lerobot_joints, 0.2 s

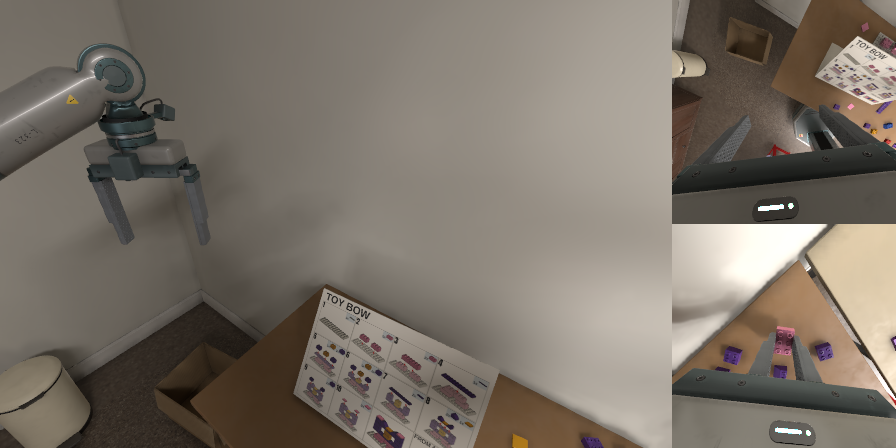R joints 46 85 -85 79 -86 51 -103, 384 -731 817, 0 0 -100, -99 -10 0, 30. L joints 98 47 -70 95 -81 115 -128, 598 311 1279, 0 0 -100, 0 -100 0, 128. Torso joints 819. Base. Camera 145 0 1569, 87 2 -50, 2 -100 0
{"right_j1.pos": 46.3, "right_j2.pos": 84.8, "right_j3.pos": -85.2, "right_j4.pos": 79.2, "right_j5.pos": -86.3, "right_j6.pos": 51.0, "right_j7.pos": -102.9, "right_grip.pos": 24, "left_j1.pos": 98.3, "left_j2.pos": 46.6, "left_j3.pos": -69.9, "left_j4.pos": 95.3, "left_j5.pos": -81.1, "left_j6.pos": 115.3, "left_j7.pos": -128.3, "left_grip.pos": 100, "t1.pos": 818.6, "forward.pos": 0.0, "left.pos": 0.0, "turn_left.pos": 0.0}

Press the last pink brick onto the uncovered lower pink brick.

{"right_j1.pos": 49.7, "right_j2.pos": 83.4, "right_j3.pos": -82.9, "right_j4.pos": 85.5, "right_j5.pos": -92.5, "right_j6.pos": 56.6, "right_j7.pos": -89.3, "right_grip.pos": 0, "left_j1.pos": 98.3, "left_j2.pos": 46.6, "left_j3.pos": -69.9, "left_j4.pos": 95.2, "left_j5.pos": -81.2, "left_j6.pos": 115.3, "left_j7.pos": -128.3, "left_grip.pos": 100, "t1.pos": 818.6, "forward.pos": 0.0, "left.pos": 0.0, "turn_left.pos": 0.0}
